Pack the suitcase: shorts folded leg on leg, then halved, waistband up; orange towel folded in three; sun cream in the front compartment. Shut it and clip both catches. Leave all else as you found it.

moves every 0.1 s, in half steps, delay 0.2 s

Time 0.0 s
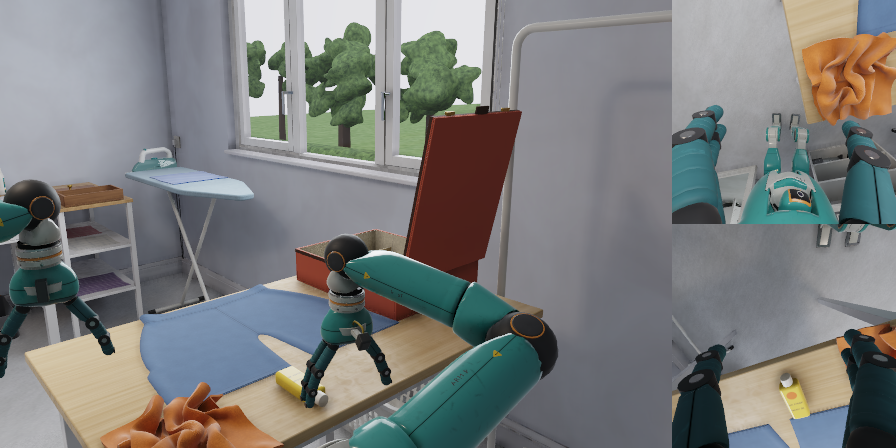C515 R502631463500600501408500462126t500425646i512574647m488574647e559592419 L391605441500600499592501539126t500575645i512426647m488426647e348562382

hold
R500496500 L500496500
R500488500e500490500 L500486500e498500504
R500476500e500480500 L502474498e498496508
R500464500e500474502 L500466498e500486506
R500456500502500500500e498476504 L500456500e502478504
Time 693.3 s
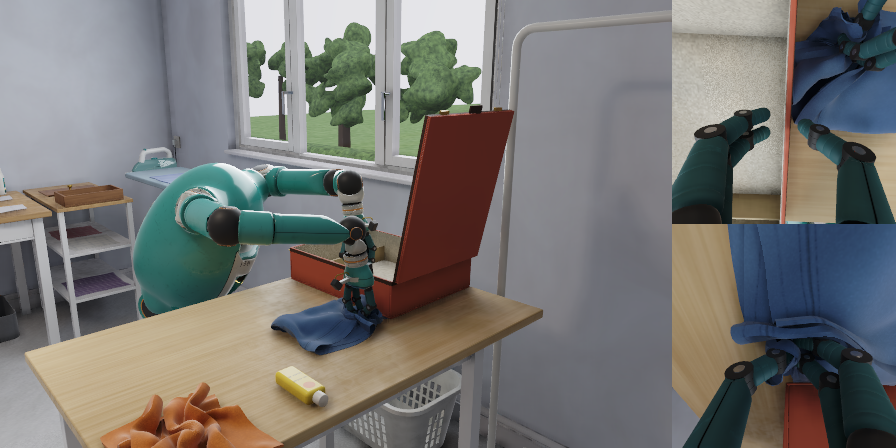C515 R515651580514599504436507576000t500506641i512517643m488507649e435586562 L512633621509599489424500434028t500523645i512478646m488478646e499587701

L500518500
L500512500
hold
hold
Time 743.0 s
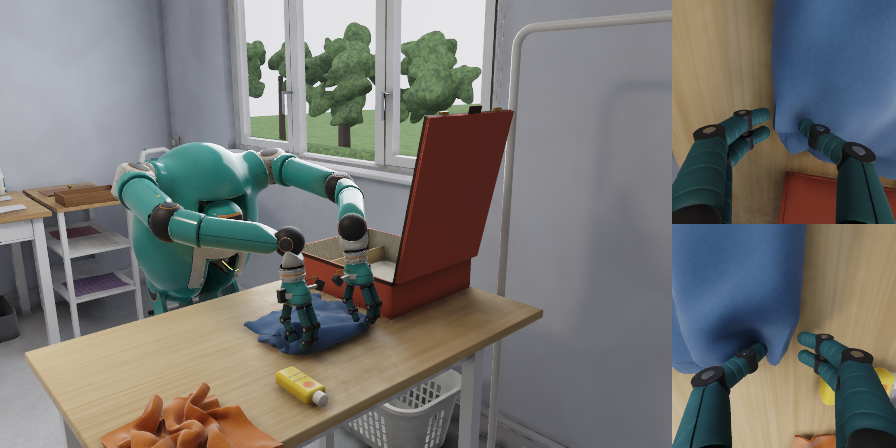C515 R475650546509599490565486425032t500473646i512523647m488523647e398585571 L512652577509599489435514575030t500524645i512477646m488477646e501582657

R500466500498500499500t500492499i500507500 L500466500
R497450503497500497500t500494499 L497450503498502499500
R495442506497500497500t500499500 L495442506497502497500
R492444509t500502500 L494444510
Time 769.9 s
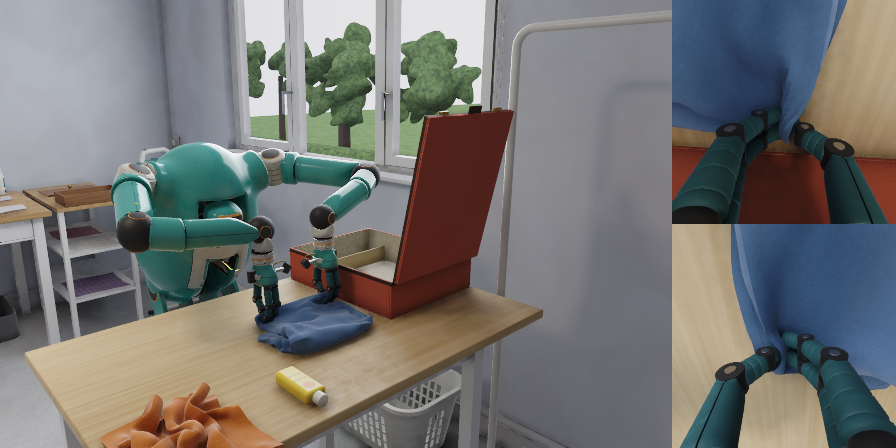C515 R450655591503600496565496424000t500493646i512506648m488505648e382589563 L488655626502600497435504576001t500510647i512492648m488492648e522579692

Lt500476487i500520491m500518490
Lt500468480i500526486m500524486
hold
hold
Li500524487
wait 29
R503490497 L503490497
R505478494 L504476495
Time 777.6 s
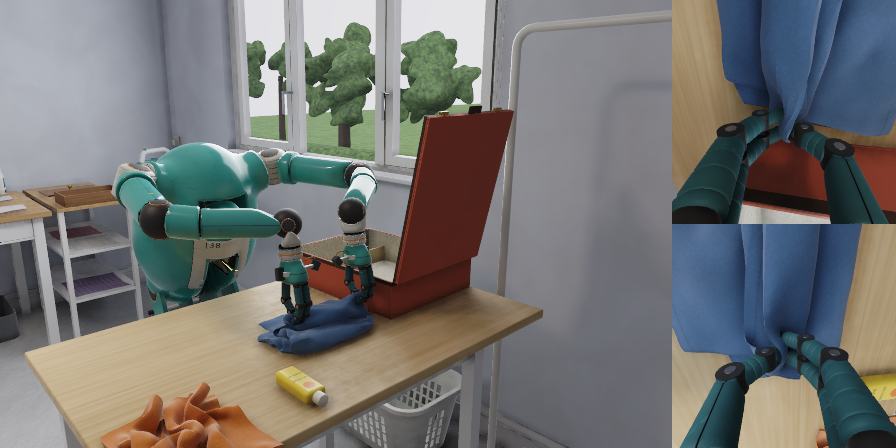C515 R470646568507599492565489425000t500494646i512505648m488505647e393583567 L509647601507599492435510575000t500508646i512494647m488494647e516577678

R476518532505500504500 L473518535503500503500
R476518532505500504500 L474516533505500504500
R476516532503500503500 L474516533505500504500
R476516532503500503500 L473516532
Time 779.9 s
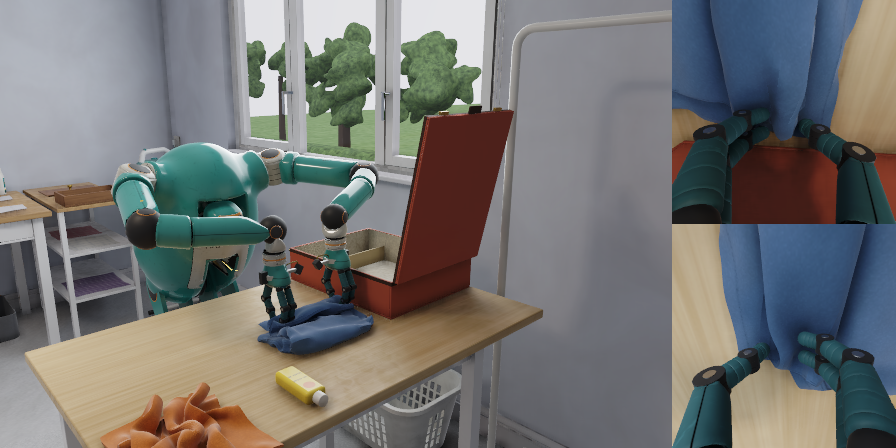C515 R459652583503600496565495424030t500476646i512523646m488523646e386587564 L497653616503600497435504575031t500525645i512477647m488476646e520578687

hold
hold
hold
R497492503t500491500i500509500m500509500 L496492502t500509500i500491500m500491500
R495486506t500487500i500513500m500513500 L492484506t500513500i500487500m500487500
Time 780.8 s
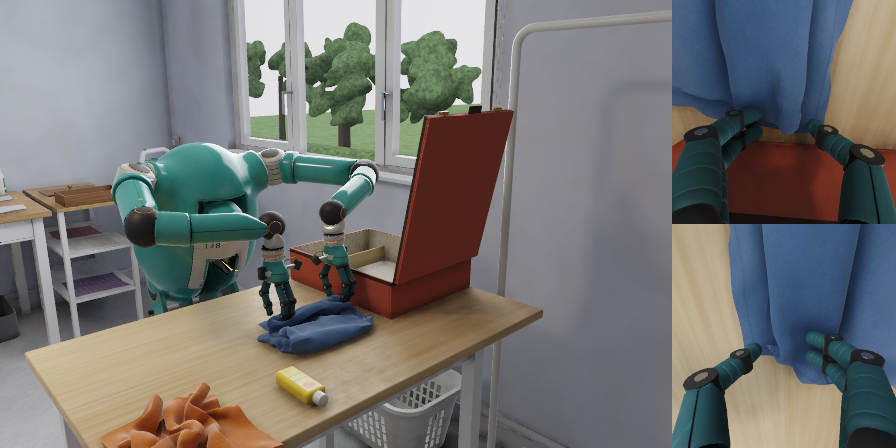C515 R458649584503600496565495424053t500464646i512534646m488534646e385585564 L496650617503600497435505575053t500536645i512466647m488466646e521576688

R494484508 L492484506
R494484508 L492484509
R496490505 L495490506
hold
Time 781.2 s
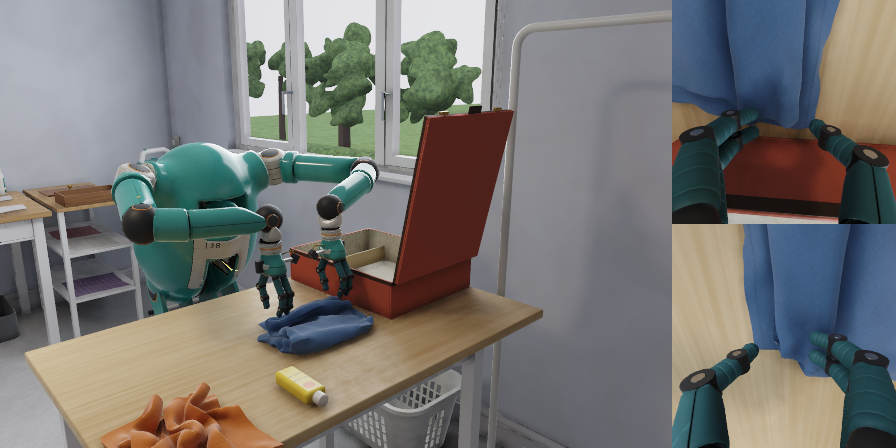C515 R456645586503600496565495424055t500463646i512536646m488536646e385584563 L494646619503600497435505576056t500537645i512464646m488464646e521574689

hold
hold
hold
R495504506t500497500i500503500m500503500 L496504505t500503500i500497500m500497500
R492510512498500499500 L492510509497500500500
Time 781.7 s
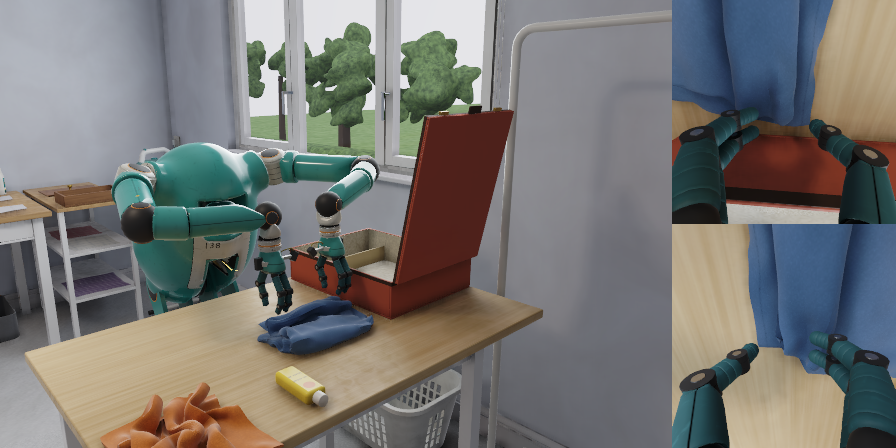C515 R456644586503600496565495424056t500463646i512536646m488536646e385583563 L493645620503600497435504575056t500537645i512464646m488464646e521574689

R491516513497500497500 L491518513496500499500
R493520515495500496500 L490524515495502496500
R495524512 L494526510
R496526507498500499500 L498526506497500497500
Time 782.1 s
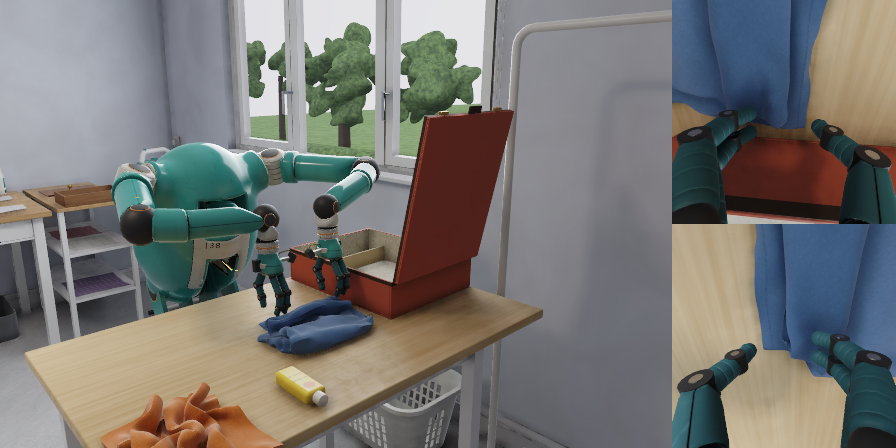C515 R454648589505600494565492425061t500460646i512538646m488538646e384585563 L491649622505600494435508576061t500540645i512462646m488462646e522576691

R499526502 L500524503
R502524501 L502522501
R502518501 L501518498
R500514500 L500512500
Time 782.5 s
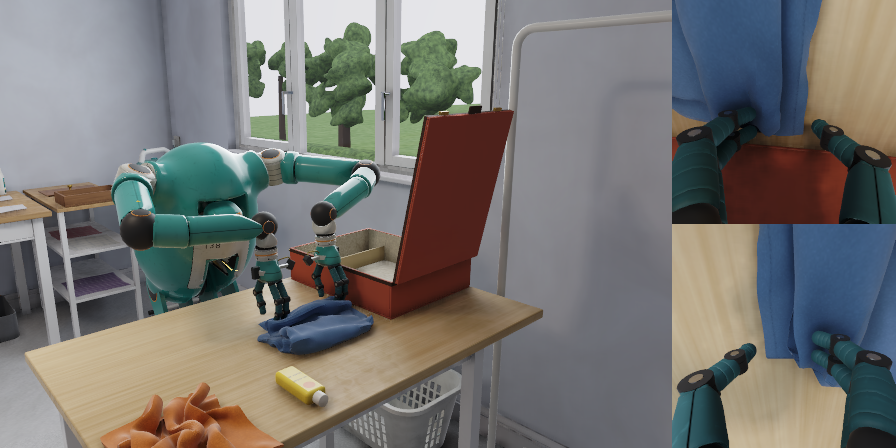C515 R454653590505600493565492425061t500460646i512538646m488538646e384588563 L491654623506600493435509576061t500540645i512462646m488462646e522578692

L500506500
hold
hold
Rt500504500i500496501m500496501 Lt500496500i500504500m500504500
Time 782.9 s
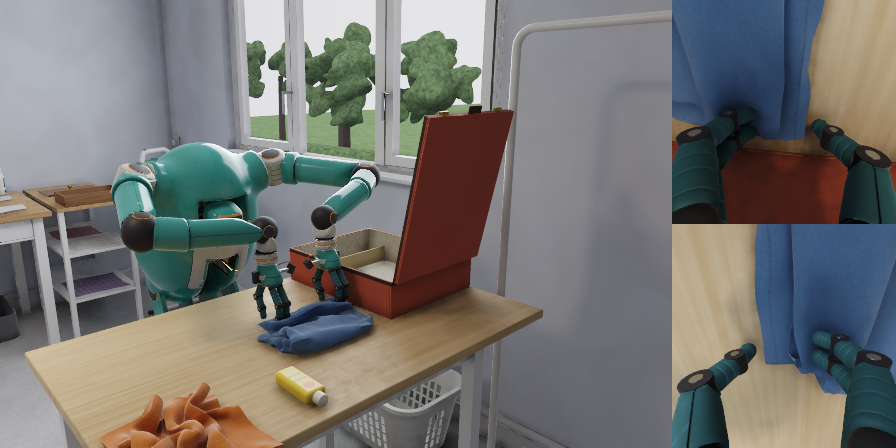C515 R454655590505600493565491425061t500460646i512539646m488538646e384589563 L491655623506600493435509576061t500540645i512461646m488462646e522579692

Rt500505500i500495500m500495500 Lt500495500i500505500m500505500
Rt500505500i500495500m500495500 Lt500495500i500505500
Rt500505500i500495500m500495500 Lt500495500i500505500m500505500
Rt500505500i500495500m500495500 Lt500495500i500505500m500505500
Rt500505500i500495500m500495500 Lt500495500i500505500m500505500
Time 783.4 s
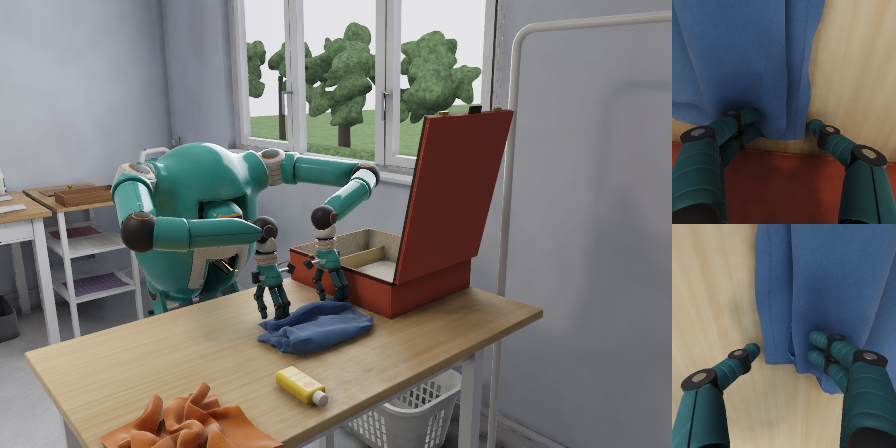C515 R454655590505600493565491425051t500466646i512534646m488533646e384589563 L491656623506600493435509576051t500534645i512466646m488466646e522579692

Rt500505500i500495500m500495500 Lt500495500i500505500m500505500
Rt500505500i500495500m500495500 Lt500495500i500505500m500505500
Rt500505500i500495500m500495500 Lt500495500i500505500m500505500
Rt500505500i500495500m500495500 L500504500t500495500i500505500m500505500
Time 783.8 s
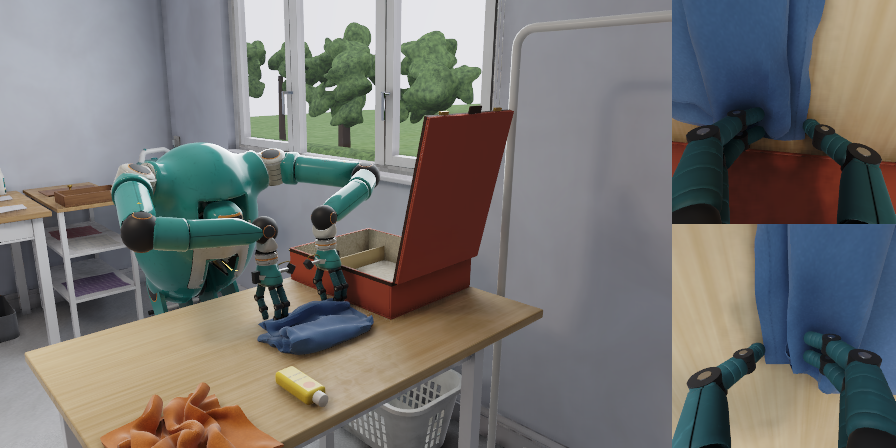C515 R454655590505600493565492425037t500472646i512527647m488527646e384589563 L491656623506600493435509576037t500527645i512473646m488473646e522579692

Rt500505500i500495500m500495500 L500506500t500495500i500505500m500505500
Rt500505500i500495500m500495500 L499506502t500495500i500505500m500505500
Rt500505500i500495500m500495500 L499506502t500495500i500505500m500505500
R500502500t500505500i500495500m500495500 L500506500t500495500i500505500m500505500
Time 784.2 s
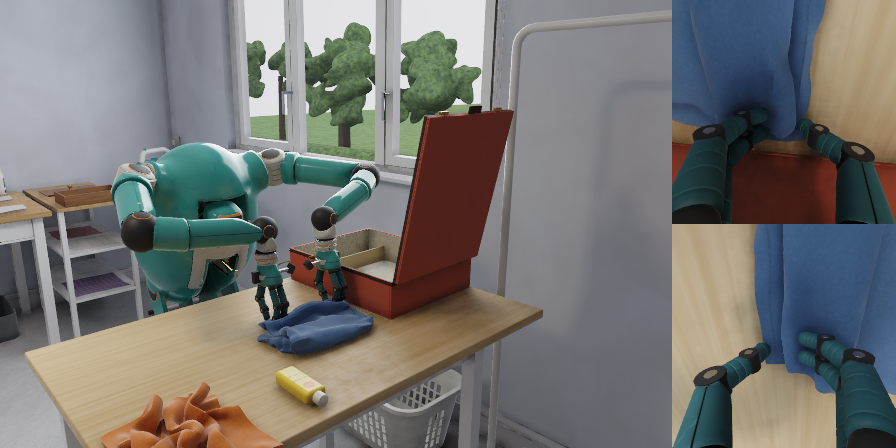C515 R454655590505600493565492425026t500479646i512522647m488521647e384589563 L491656623506600493435509576026t500522645i512477647m488479646e522580691

R500506500t500505500i500495500m500495500 Lt500495500i500505500m500505500
R500506500t500505500i500495500m500495500 Lt500495500i500505500m500505500
R500506500t500505500i500495500m500495500 L500506503t500495500i500506500m500505500
R500506500t500505500i500495500m500495500 Lt500495500m500505500
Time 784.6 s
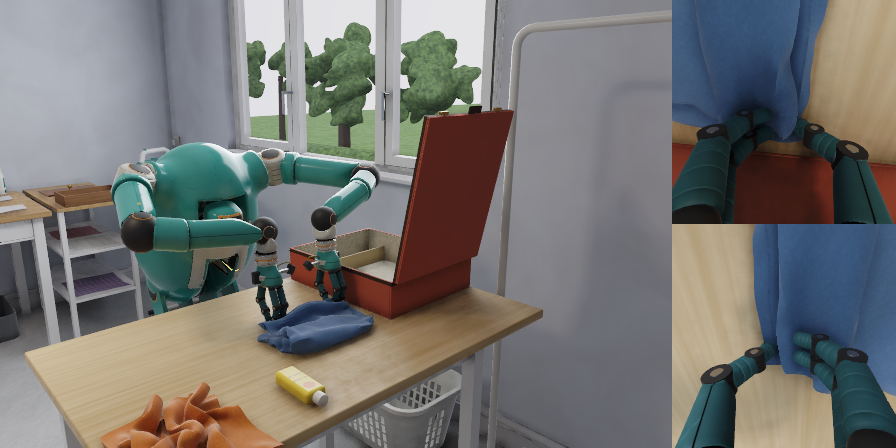C515 R454655590505600493565491425016t500484646i512517647m488517647e384589564 L491656623506600492435509576020t500517646i512479647m488482647e522580691

Rt500505500i500495500m500495500 Lt500494500i500502500m500506500
Rt500506500i500494500m500494500 Lt500494499i500501499m500506499
Rt500504500i500494500m500494500 Lt500493499m500507499
R500506500t500501499i500493499m500493499 L502506501t500493499m500507499
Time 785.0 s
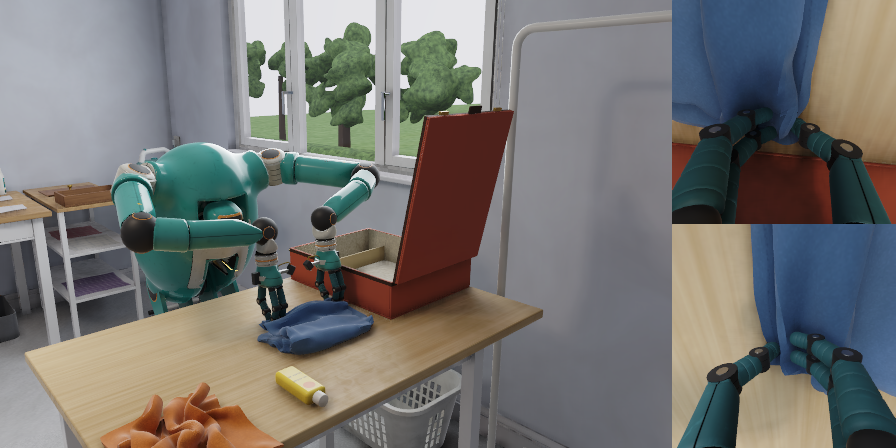C515 R454655590506600493565491425009t500487647i512513647m488514648e384589564 L491656623506600492435510576012t500513646i512479647m488487647e522580692

R500506500i500492499m500497499 Li500501500m500506500
Ri500492499 Lt500499500i500501500m500506500
Rt500508497i500495497m500493497 Lm500508499
R499504502t500518492i500487494m500485494 Lt500497499m500504498
Rt500527486i500481490m500478490 L500504500t500486494i500509497m500511495
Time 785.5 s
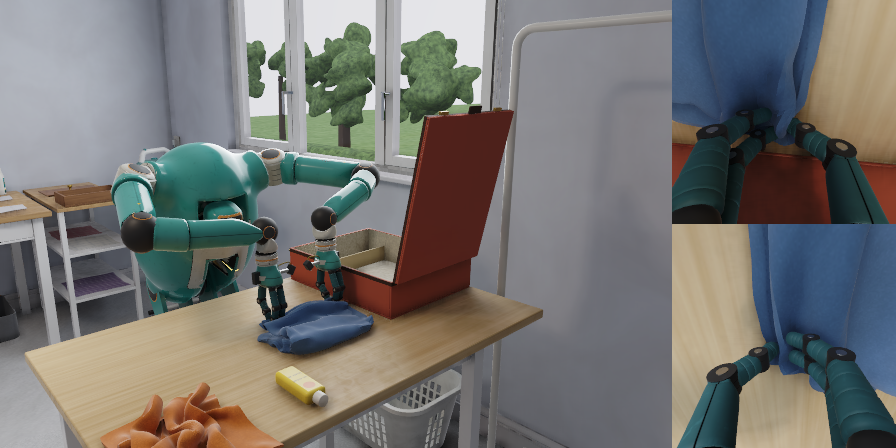C515 R454655590506600493565491424007t500486646i512509648m488512647e384589564 L491656623506600492435509576009t500511647i512478647m488491648e522580692

Rt500525485i500480490m500478489 Lt500476487i500517494m500519490
R500504500 Lt500471482i500522491m500524487
hold
R499506502 Lt500475484i500517493
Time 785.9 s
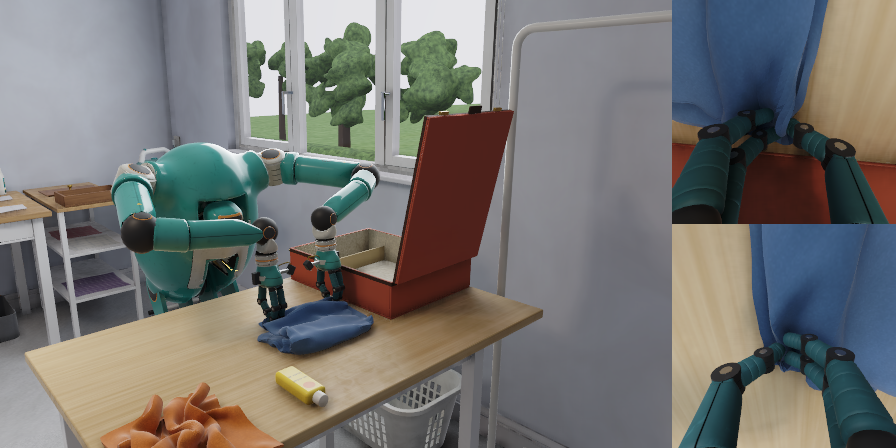C515 R454655590506600493565491424000t500493644i512507646m488506646e384589564 L491656623506600492435509576000t500506644i512485645m488492647e522580691

hold
L502506501
hold
hold
hold
Rt500523486
hold
hold
hold
R500506500
hold
R499506502
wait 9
R499504502
hold
R500506500
hold
hold
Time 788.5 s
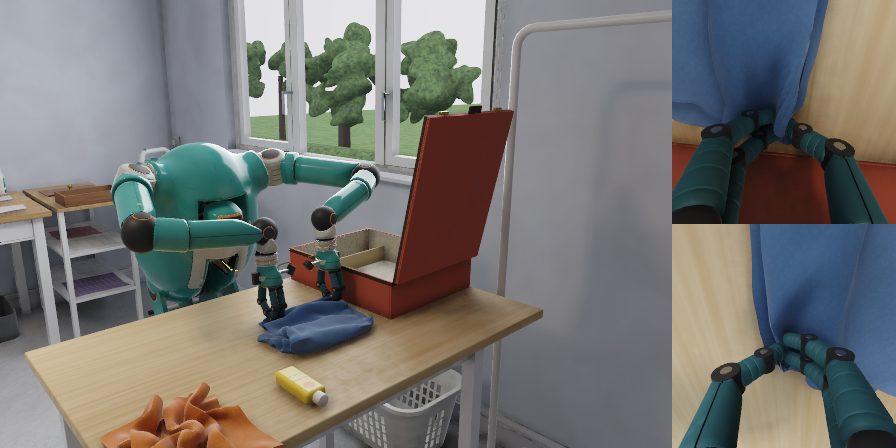C515 R454656590506600493565491425000t500493644i512507646m488506646e384590564 L491656623506600492435509576000t500506644i512485645m488492647e522580692

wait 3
R498494499 L500496500
R500482494 L500484497
R499466489 L501466490
R499454486 L500452487
R499450483497500497500 L500448484498500499500
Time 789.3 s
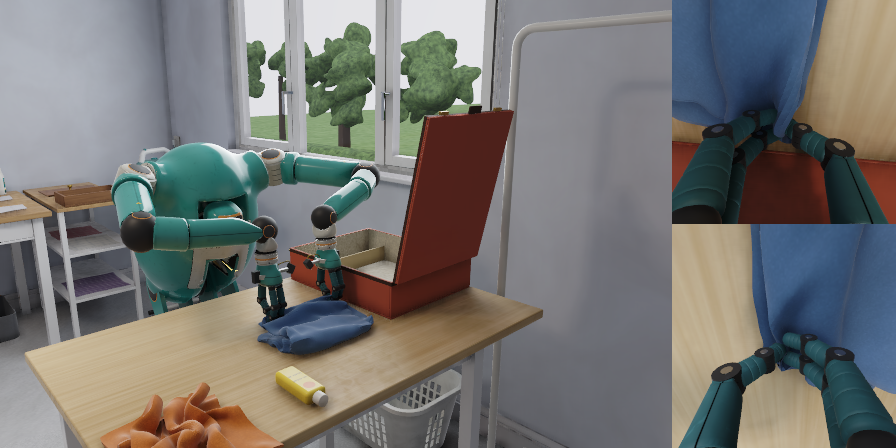C515 R454653589505600493565492425000t500494644i512507646m488505645e383587563 L491654622505600493435509576000t500506644i512487644m488492647e522578691

R499452483494500495500 L500452484495500496500
R499452483494500495500 L503452481494500495500
R499452483492500494500 L503452481494500492500
R499458483492500494500 L503458481494500492500
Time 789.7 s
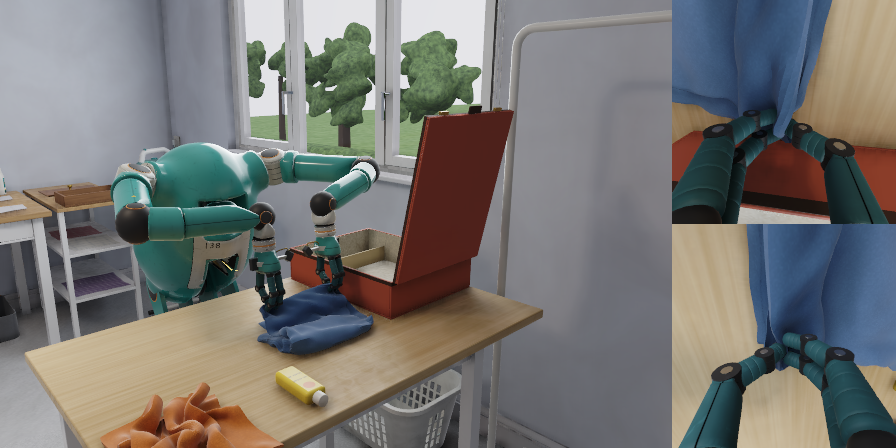C515 R454640585509599490565487425000t500494644i512507646m488505645e381581561 L492641618508599490436513575000t500506644i512487644m488492647e521573690

R500464484494500495500 L501464483494500495500
R500474487495500496500 L500474487495500496500
R499482492497500497500 L501482490497500497500
L500490494
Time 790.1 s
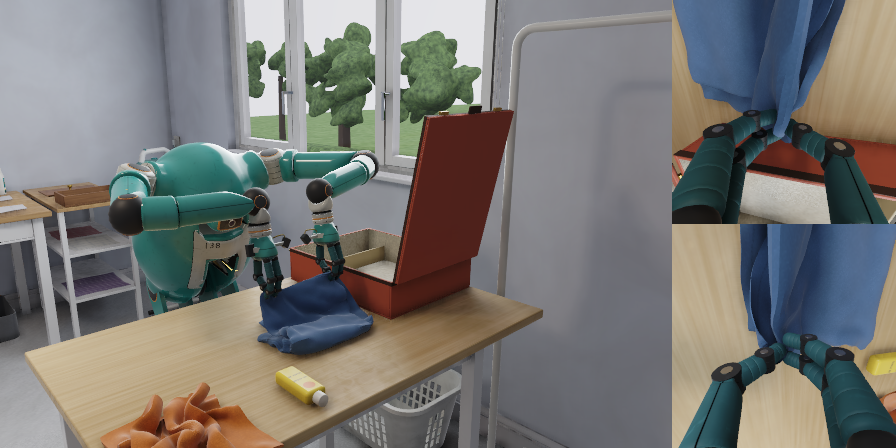C515 R454632582513598485564480426000t500494644i512507646m488505645e378577560 L492633614513598486436519575000t500505644i512487644m488492647e521569688

hold
hold
R500500500
hold
hold
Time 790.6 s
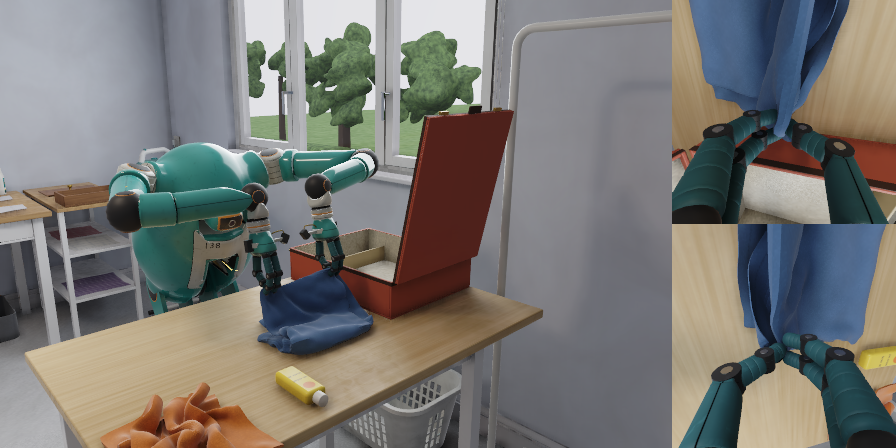C515 R454631581513598485564480426000t500494644i512507646m488505645e378576560 L492632614513598485436520574000t500505644i512487644m488492647e520568688

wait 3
R500508503 L502508504
R503516505 L501518508502500501500
R505524510 L500528513503500503500
R507530511 L501532514503500503500
R507534511 L500536516503500503500
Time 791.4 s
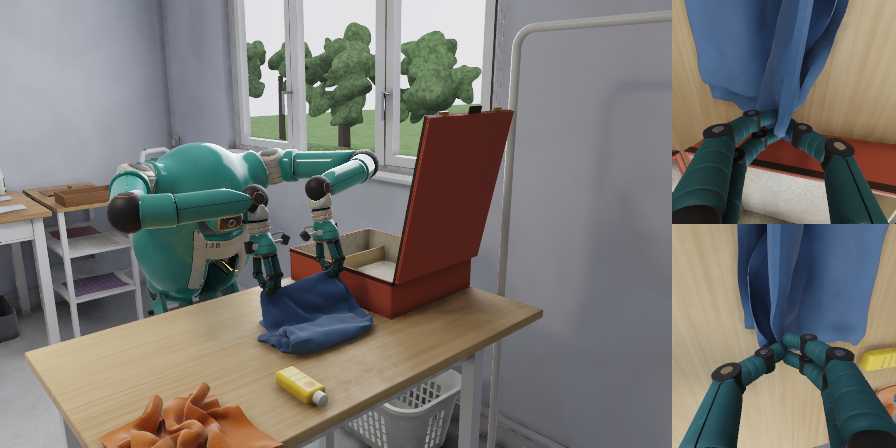C515 R454634582513598485564480426000t500494644i512507646m488505645e379578560 L492635615513598486436519575000t500505644i512487644m488492647e521570689

R505534510 L500536516505500504500
R505534510498498499500 L500534513
R505536510 L501534511503498503500
R505536507 L499532510505498504500
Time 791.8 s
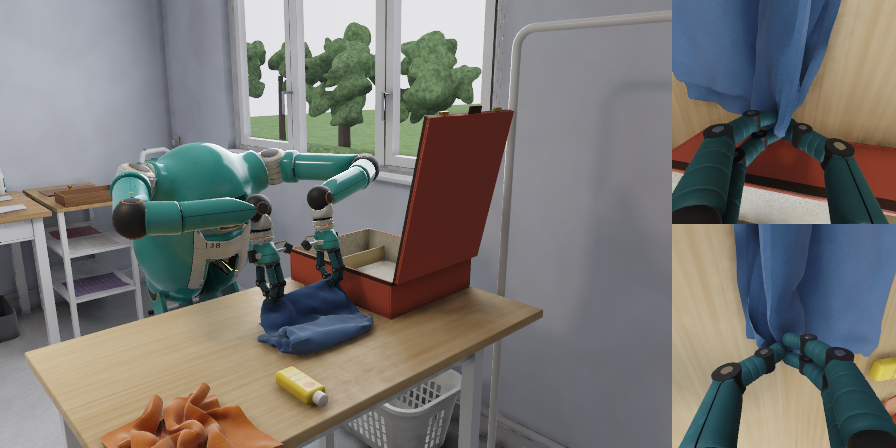C515 R456642584514598484564479426000t500494644i512507646m488505645e381582561 L492643619510599489436515575000t500505644i512487644m488492647e521574690

R505536507 L499530510503500505500
R505534507 L499526507503502505500e500506500
R503530505 L500524506503500503500
R502522501 L499518504
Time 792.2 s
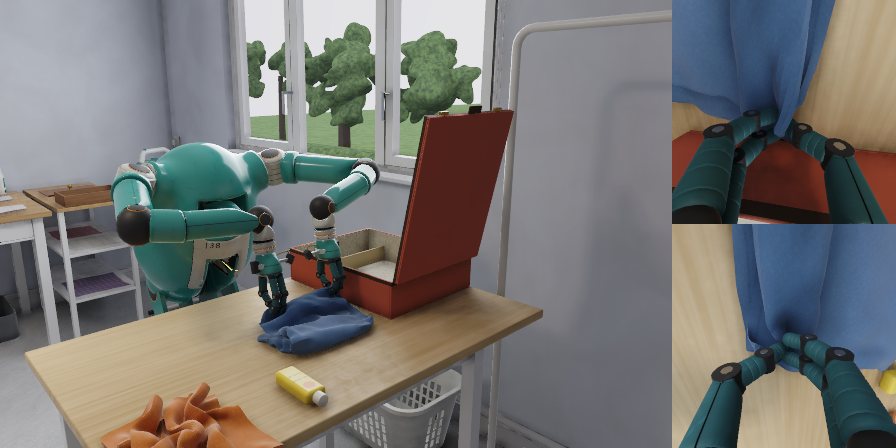C515 R457649586514598484564479426000t500494644i512507646m488505645e383586562 L492649621507599492435511575000t500505644i512487644m488492647e522577691

R502516501 L499512502502500501500
hold
hold
hold
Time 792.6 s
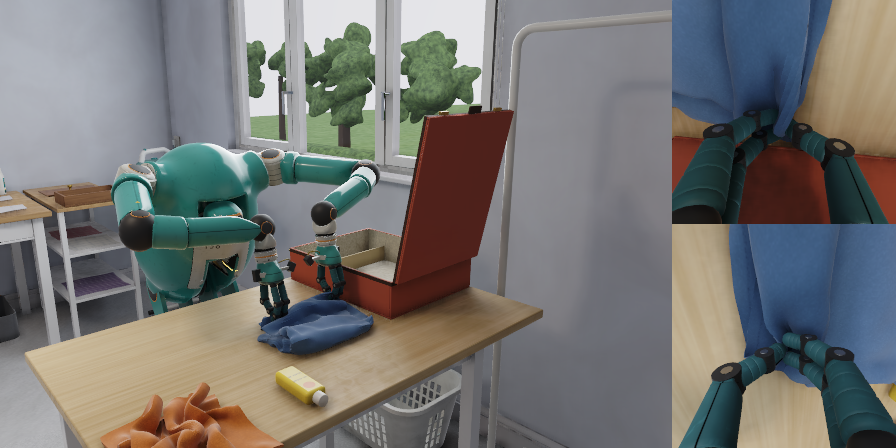C515 R457653586514598484564479427000t500494644i512507646m488505645e383588563 L492653621506600493435509575000t500505644i512487644m488492647e521578690

Rt500520488i500483491m500485492
Rt500506495i500496496m500497497
Rt500489501i500510500m500511501
Rt500483502i500515501m500516501
Rt500481503i500516502m500517502
Rt500490502i500509501m500509501
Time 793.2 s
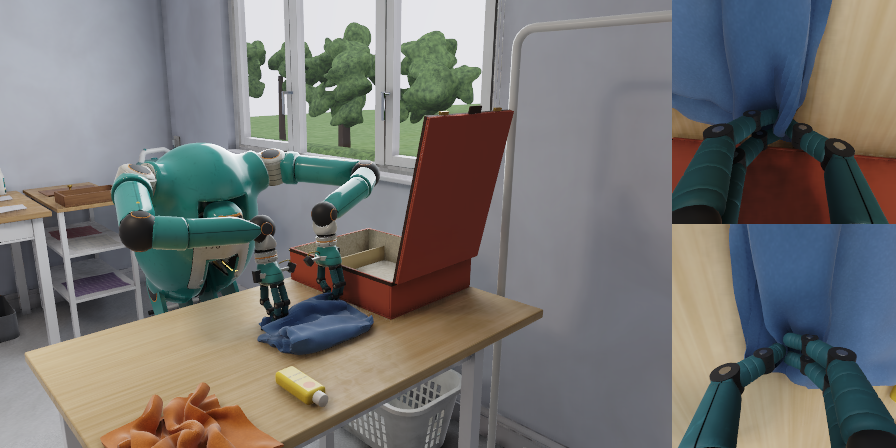C515 R457653586514598484564479426011t500486644i512514645m488513646e383588563 L492653621506600493435509575000t500505644i512487644m488492647e521578690

R500498500t500497500i500503500
Rt500501500
hold
hold
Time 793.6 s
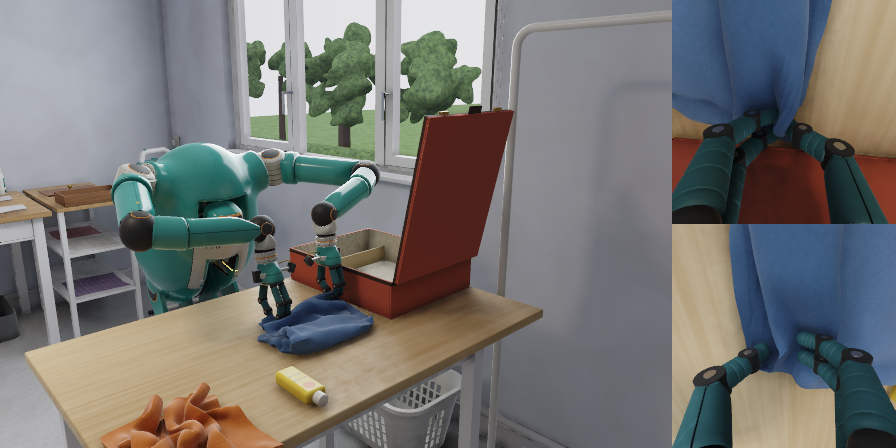C515 R457653586514598484564479426028t500477645i512522646m488522647e383588563 L492653621506600493435509575000t500505644i512487644m488492647e521578690

hold
R500498500
hold
R500498500
R500498500
hold
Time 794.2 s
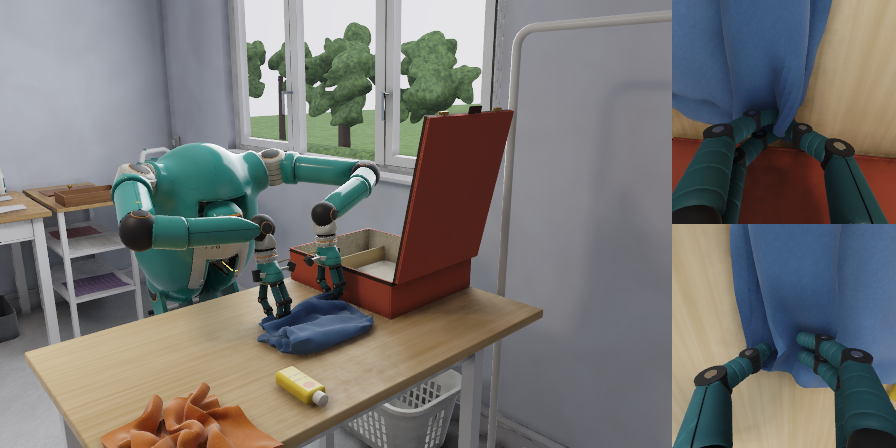C515 R457653586514598484564479426028t500477645i512522646m488522647e383588563 L492653621506600493435509575000t500505644i512487644m488492647e521578690

R500498500
hold
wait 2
R497496503t500491500i500509500m500509500
R495490506t500483500i500517500m500517500
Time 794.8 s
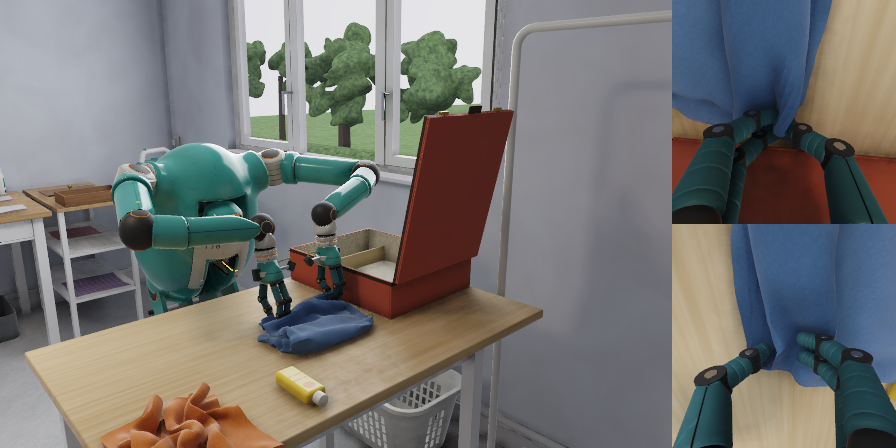C515 R457652586514598484564479426028t500477645i512522646m488522647e383588563 L492653621506600493435509575000t500505644i512487644m488492647e521578690

R495488506t500484500i500516500m500516500
R495488506i500511500
R494490508
R494490508
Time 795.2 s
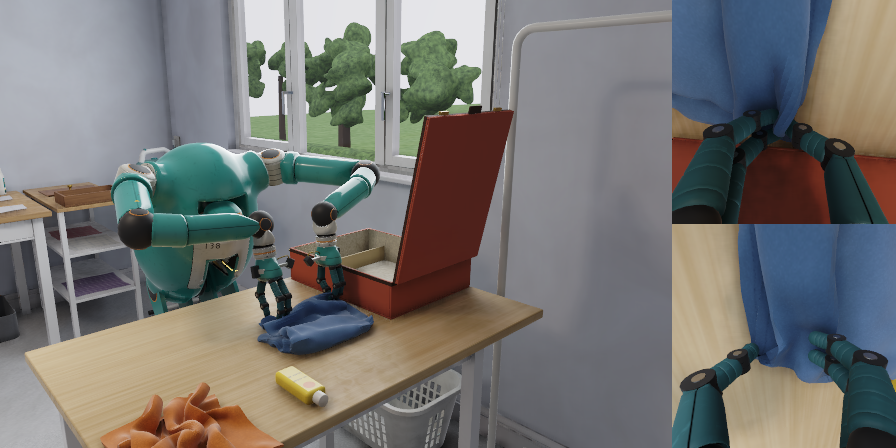C515 R456650588514598484564479426060t500461646i512538646m488538647e382587563 L492653621506600493435509575000t500505644i512487644m488492647e521578690

R495488506t500499500
R495488506
hold
hold
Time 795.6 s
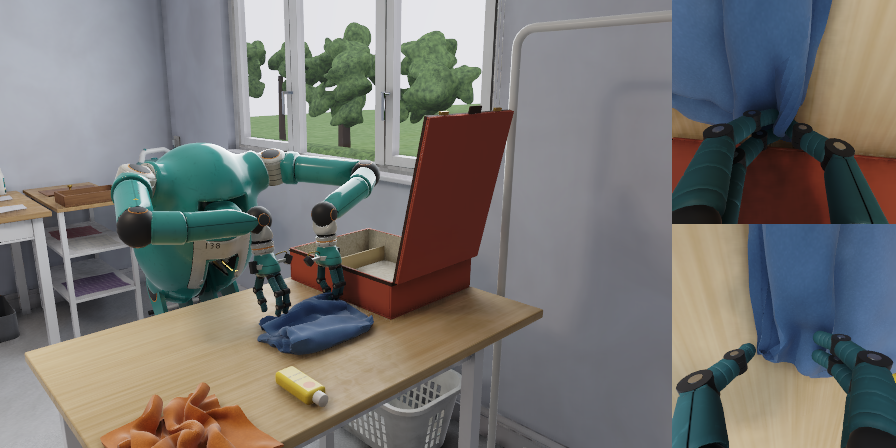C515 R455647589514598484564479426063t500459645i512540646m488539647e382585562 L492653621506600493435509575000t500505644i512487644m488492647e521578690

hold
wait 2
R500506500
R500512500
R500518500500502500500
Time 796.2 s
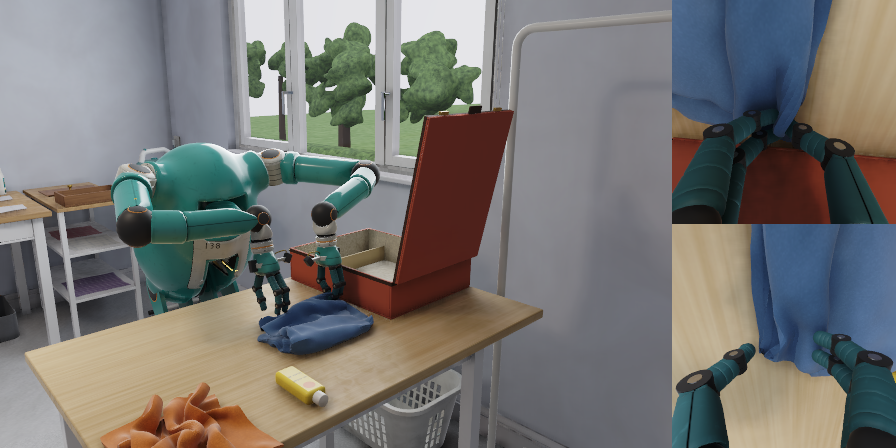C515 R455648589514598484564479426063t500459645i512540646m488539647e382586562 L492653621506600493435509575000t500505644i512487644m488492647e521578690

R500520500
R502522501
R502520501
R500514500
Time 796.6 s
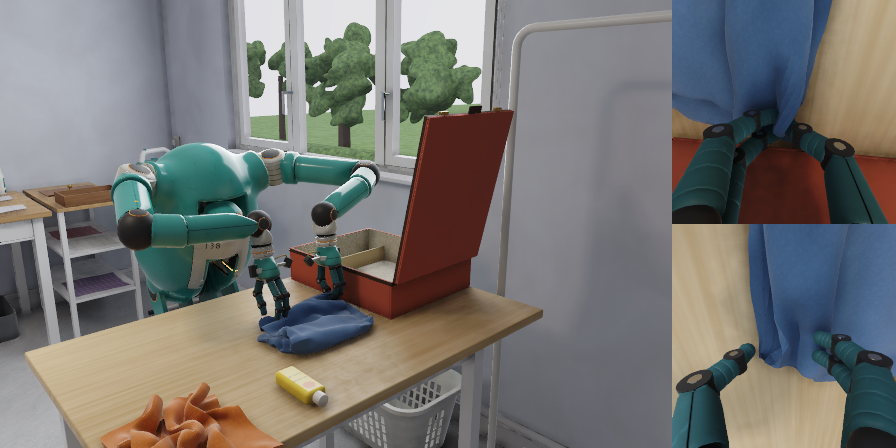C515 R455652589514598484564479426063t500459645i512540646m488539647e382588563 L492653621506600493435509575000t500505644i512487644m488492647e521578690

R498508499
R500506500
R500502500
R500500500
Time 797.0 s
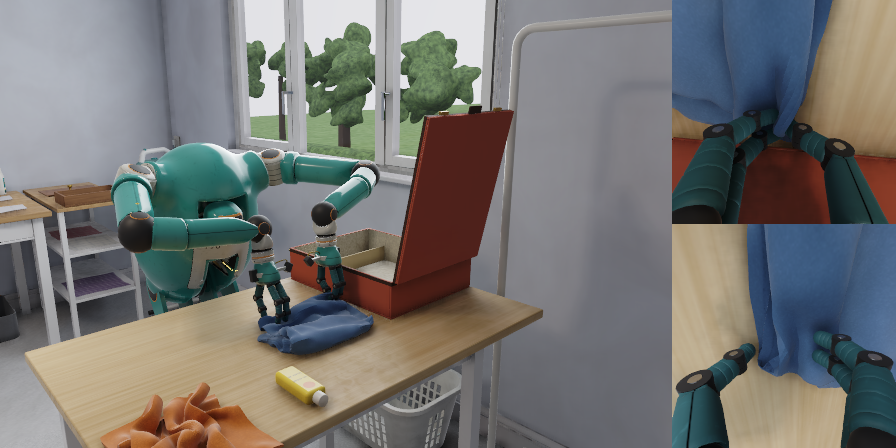C515 R455654589514598484564479426063t500459645i512540646m488540647e382589563 L492653621506600493435509575000t500505644i512487644m488492647e521578690

hold
Rt500504500i500496500m500496500
Rt500505500i500495500m500495500
Rt500505500i500495500m500495500
Rt500505500i500495500m500495500
Rt500505500i500495500m500495500
Rt500505500i500495500m500495500
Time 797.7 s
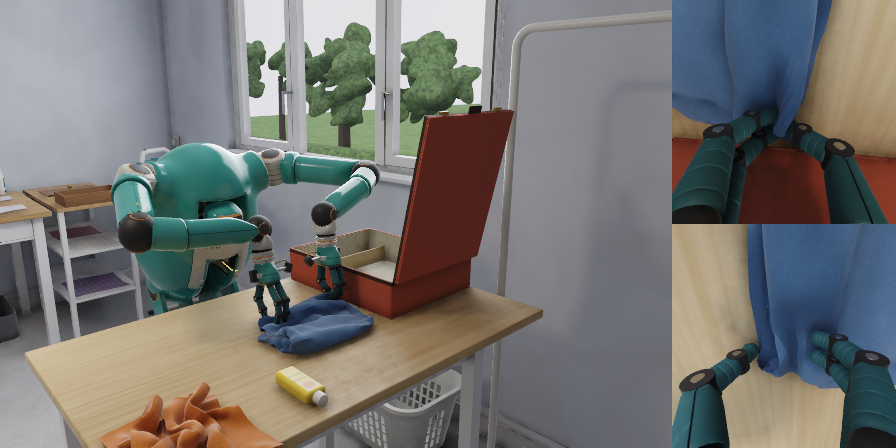C515 R455654589514598484564479426054t500464646i512536646m488535647e382589563 L492653621506600493435509575000t500505644i512487644m488492647e521578690

R500502500t500505500i500495500m500495500
R500506500t500505500i500495500m500495500
R500508500t500505500i500495500m500495500
R500506500t500505500i500495500m500495500
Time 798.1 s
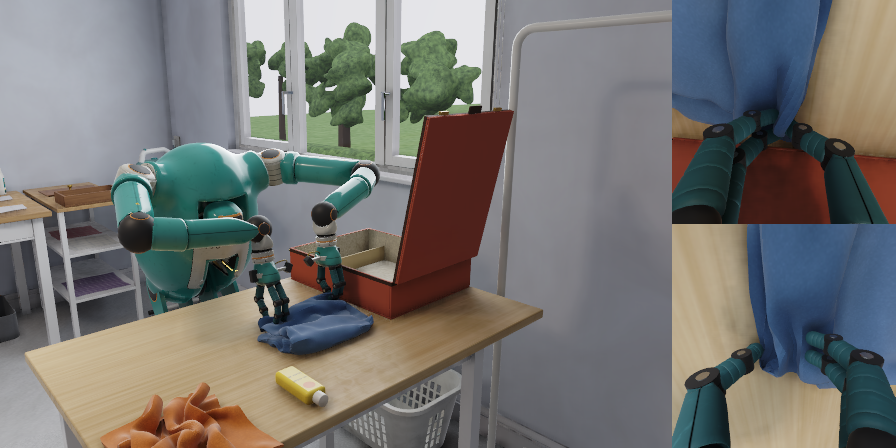C515 R455654589514598484564479426043t500470646i512530647m488530647e382589563 L492653621506600493435509575000t500505644i512487644m488492647e521578690

R500506500t500505500i500495500m500495500
R501506498t500505500i500495500m500495500
Rt500505500i500495500m500495500
R500506497t500505500i500495500m500495500
